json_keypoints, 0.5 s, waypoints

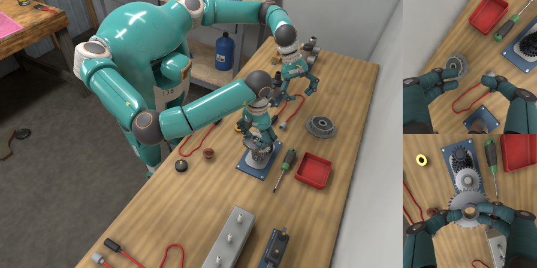R 529 -44 161, 6 12 -99, 100 -8 5, 23, tips 0 -21 129, 12 19 131, -12 19 131. L 555 236 170, 49 -1 -87, -62 -70 -35, 36, tips 0 27 130, 12 -26 130, -12 -27 131. Base. Camera 753 -599 818, -42 53 -74, 78 63 0
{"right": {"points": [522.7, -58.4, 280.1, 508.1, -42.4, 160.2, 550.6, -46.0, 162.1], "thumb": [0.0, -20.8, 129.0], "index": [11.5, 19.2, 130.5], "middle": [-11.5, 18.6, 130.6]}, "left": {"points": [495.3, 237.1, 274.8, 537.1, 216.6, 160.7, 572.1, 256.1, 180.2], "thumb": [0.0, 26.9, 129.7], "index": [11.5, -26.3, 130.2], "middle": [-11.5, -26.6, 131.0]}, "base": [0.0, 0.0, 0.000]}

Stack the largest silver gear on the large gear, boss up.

{"right": {"points": [523.7, -28.7, 279.1, 517.1, -13.4, 159.4, 544.8, -17.3, 160.7], "thumb": [0.0, -10.8, 123.5], "index": [11.5, 9.7, 126.1], "middle": [-11.5, 9.1, 125.9]}, "left": {"points": [495.1, 237.1, 274.6, 536.8, 216.4, 160.5, 572.0, 256.1, 180.2], "thumb": [0.0, 27.7, 129.7], "index": [11.5, -26.4, 130.1], "middle": [-11.5, -26.7, 130.9]}, "base": [0.1, 0.0, 0.000]}
